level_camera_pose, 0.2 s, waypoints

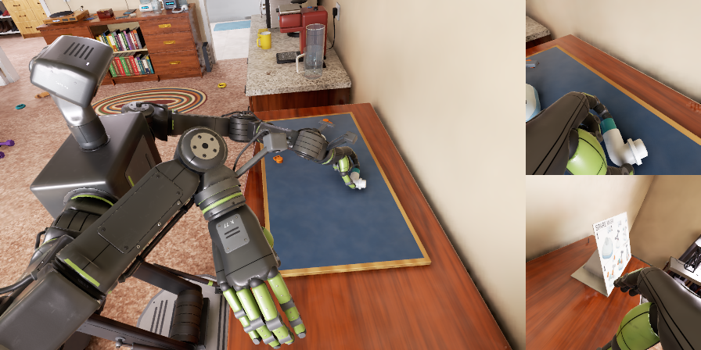R -7 402 211, 35 93 -12, 19 -20 -96, 96, tips 15 -12 123, 21 106 124, 4 106 125, -13 107 122, -28 104 102. L 222 627 683, 47 85 -24, -41 -3 -91, 41, tips 16 -9 122, 15 -86 120, 6 -44 68, -9 -40 61, -21 -40 55. Base. Camera 1619, -6 66 75, 100 9 0
R498600303535593488519480404096t500500500i500500500m500500500r500500500l500500500 L556657421547585476459497409041t500500500i500500500m500500500r500500500l500500500 B500500500

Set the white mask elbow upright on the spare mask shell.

R498600303535593487519480404096 L555649423549583475446506416026t500485498i501516498m500500495r499499496l500499496
